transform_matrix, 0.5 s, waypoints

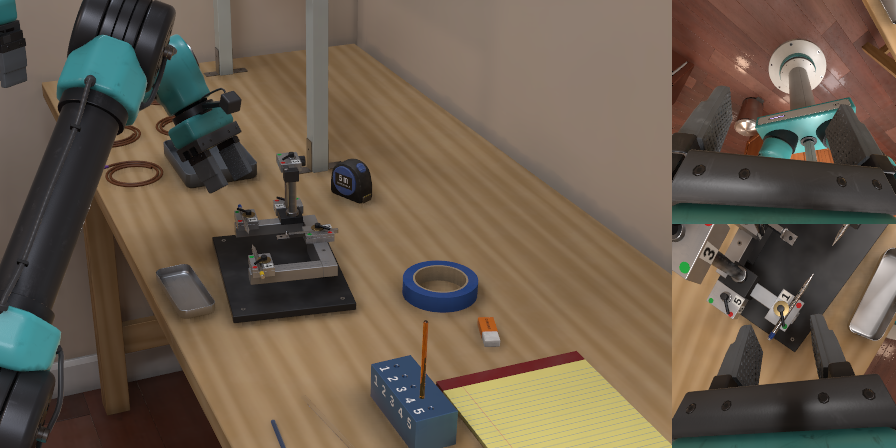R 677 -321 992, -25 -51 -82, -90 44 0, 49. L 530 -26 1201, 0 0 -100, -46 -89 0, 94. Camera -863 -705 1712, 88 12 -45, 14 -99 0
right matrix: -0.364 -0.896 -0.253 0.677 -0.736 0.444 -0.511 -0.321 0.570 0.001 -0.821 0.992; gripper: 0.049
left matrix: 0.890 -0.455 0.000 0.530 -0.455 -0.890 -0.001 -0.026 0.001 0.001 -1.000 1.201; gripper: 0.094

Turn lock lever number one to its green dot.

right matrix: -0.364 -0.896 -0.256 0.682 -0.736 0.445 -0.511 -0.301 0.571 0.002 -0.821 1.021; gripper: 0.055
